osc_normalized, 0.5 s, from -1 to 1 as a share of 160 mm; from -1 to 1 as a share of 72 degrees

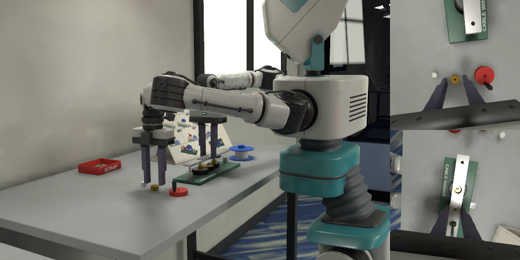R 445 21 70, 0 0 -100, 100 9 0, 32. L 472 284 33, 0 0 -100, -99 -12 0, 45. Base. Camera -409 1271 394, 58 -80 -15, -81 -59 -2

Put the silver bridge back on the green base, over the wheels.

[-0.002, -0.003, -0.030, 0.000, 0.000, 0.000, 0.66, 0.000, 0.000, 0.000, 0.000, 0.000, 0.000, 0.30, 0.000, 0.000, 0.000]
